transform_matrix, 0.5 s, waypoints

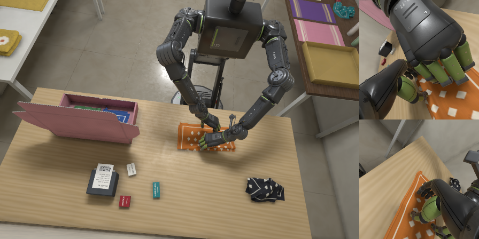R 466 -23 43, 14 0 -99, 0 100 0, 50, tips 15 14 124, 21 80 125, 4 79 125, -13 80 122, -27 82 110. L 566 -21 38, 12 1 -99, 1 100 1, 51, tips 15 -14 125, 21 -79 125, 4 -80 125, -12 -80 122, -28 -82 109. Base. Camera 932 -258 1082, -43 6 -90, -8 99 10
right matrix: -0.990 0.003 0.144 0.466 0.002 1.000 -0.005 -0.023 -0.144 -0.005 -0.990 0.043; gripper: 0.050; thumb: 0.015 0.014 0.124; index: 0.021 0.080 0.125; middle: 0.004 0.079 0.125; ring: -0.013 0.080 0.122; little: -0.027 0.082 0.110
left matrix: -0.992 0.006 0.123 0.566 0.007 1.000 0.006 -0.021 -0.123 0.006 -0.992 0.038; gripper: 0.051; thumb: 0.015 -0.014 0.125; index: 0.021 -0.079 0.125; middle: 0.004 -0.080 0.125; ring: -0.012 -0.080 0.122; little: -0.028 -0.082 0.109
base: 0.000 0.000 0.000

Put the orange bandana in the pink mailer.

right matrix: -0.990 0.003 0.144 0.469 0.002 1.000 -0.005 -0.024 -0.144 -0.005 -0.990 0.021; little: -0.027 0.081 0.109
left matrix: -0.992 0.006 0.123 0.568 0.007 1.000 0.006 -0.021 -0.123 0.006 -0.992 0.015; middle: 0.004 -0.080 0.126; ring: -0.012 -0.079 0.122
